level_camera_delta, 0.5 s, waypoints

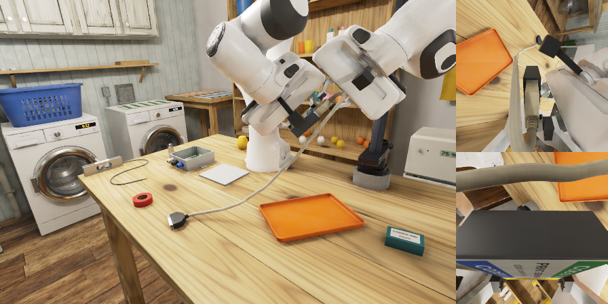R 175 132 622, 70 65 29, -71 69 16, 65. L 227 93 579, -71 69 16, -65 -72 22, 26. Camera 383, -2 33 94, 100 7 0

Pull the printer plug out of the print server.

R500500500500500500490 L500500500500500500474
